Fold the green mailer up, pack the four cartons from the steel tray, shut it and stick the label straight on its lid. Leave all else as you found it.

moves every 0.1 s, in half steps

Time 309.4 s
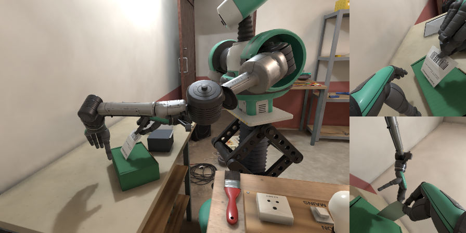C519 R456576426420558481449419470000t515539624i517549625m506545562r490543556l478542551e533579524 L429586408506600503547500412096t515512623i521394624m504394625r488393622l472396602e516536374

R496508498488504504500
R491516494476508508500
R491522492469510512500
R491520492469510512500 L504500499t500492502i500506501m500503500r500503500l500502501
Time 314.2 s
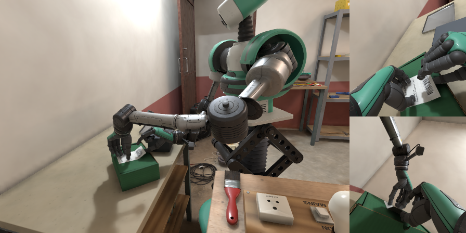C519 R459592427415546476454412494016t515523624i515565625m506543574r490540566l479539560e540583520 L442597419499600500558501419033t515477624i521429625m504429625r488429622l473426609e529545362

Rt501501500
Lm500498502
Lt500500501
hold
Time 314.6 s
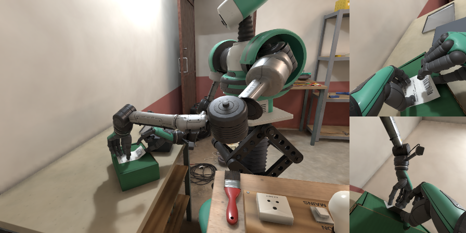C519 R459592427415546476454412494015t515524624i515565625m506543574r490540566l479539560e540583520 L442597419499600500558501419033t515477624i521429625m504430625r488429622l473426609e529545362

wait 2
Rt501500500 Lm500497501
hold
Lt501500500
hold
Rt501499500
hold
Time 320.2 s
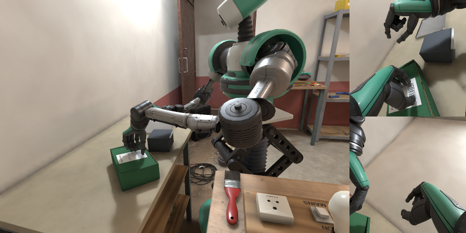C519 R447573463415546476454411493011t515529624i515565625m506543574r490540566l479539560e539572552 L456597426500600500559500419034t515477625i521429625m504429626r488429622l473426609e535546356

L501516502
hold
Lm499499500
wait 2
Rt500494500i500505500 L501470494t500505500i500495500m500493501r500495500l500496500
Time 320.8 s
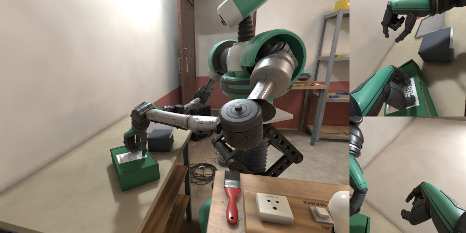C519 R447573463415546476454411493011t515529624i515565625m506543574r490540566l479539560e539572552 L456597426500600500558500419034t515478625i521429625m504429625r488429622l473426609e535546356

Rt500489500i500511500 L503432488t500512500i500488500m500486501r500489500l500492500
Rt500484500i500515500 L510414467t500516500i500484500m500483500r500486500l500485500
Rt500482500i500517500 L525430443t500517500i500483500m500484500r500484500l499484498
Rt500482500i500517500 L533446422t500517500i500484500m500485500r500483500l499485496
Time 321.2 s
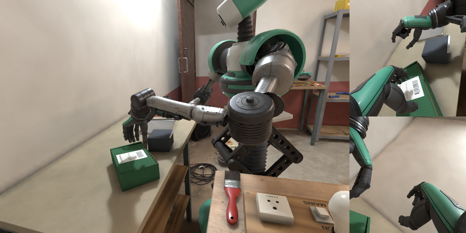C519 R447573463415546476454411493038t515510625i515584626m506543574r490540566l479539560e539572552 L459583418499600500559500419071t515496625i521410626m504410626r488411622l472408608e538541351

Rt500482500i500518500 L534458413t500517499i500484499m500484500r500481499l500488494
Rt500482499i500517499 L535466410t500514498i500488498m500486499r500488499l500491496
Rt500486498i500513498 L535466410r500492499l500493496
L535464410i500497499r500496500l499494497
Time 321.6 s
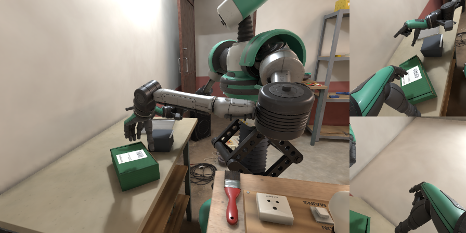C519 R447573463415546476454411493069t515490623i515604624m506543574r490540566l479539560e539572552 L467575401499600500558500419096t515512623i521395624m504394625r488395621l473399604e551534341

L532466417
L521478446
hold
R500500500
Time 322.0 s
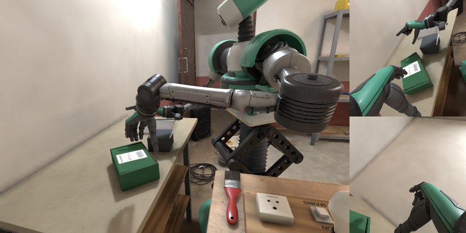C519 R447573463415546476454411493072t515488623i515605624m506543574r490540566l479539560e539572552 L471572391500600500558500419096t515512623i521394624m504393625r488393621l472396602e559529337

hold
hold
hold
hold
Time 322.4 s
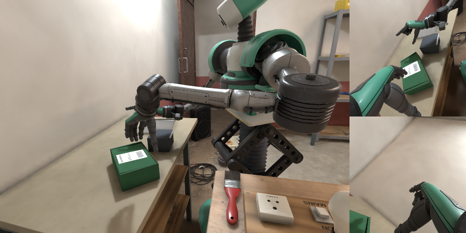C519 R447573462415546476454411493072t515488623i515605624m506543574r490540566l479539560e539572552 L470572392500600500558500419096t515512623i521394624m504393625r488393621l472395602e558529337

R503498500
hold
hold
hold
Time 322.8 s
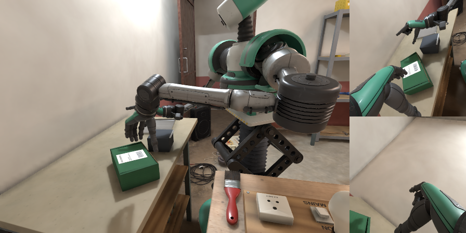C519 R447573463415546476454411493072t515488623i515605624m506543574r490540566l479539560e539572552 L470572392500600499558500419096t515512623i521394624m504393625r488393621l472395602e558529337

hold
hold
hold
hold
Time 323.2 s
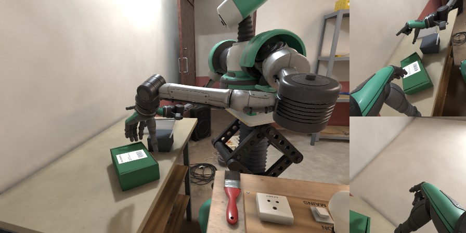C519 R447573463415546476454411493072t515488623i515605624m506543574r490540566l479539560e539572552 L470572392500600500558500419096t515512623i521394624m504393625r488393621l472395602e558530337

hold
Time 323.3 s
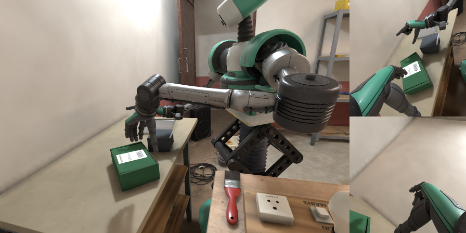C519 R447573463415546476454411493072t515488623i515605624m506543574r490540566l479539560e539572552 L470572392500600499558500419096t515512623i521394624m504393625r488393621l472395602e558530337

hold
hold
hold
hold
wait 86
done
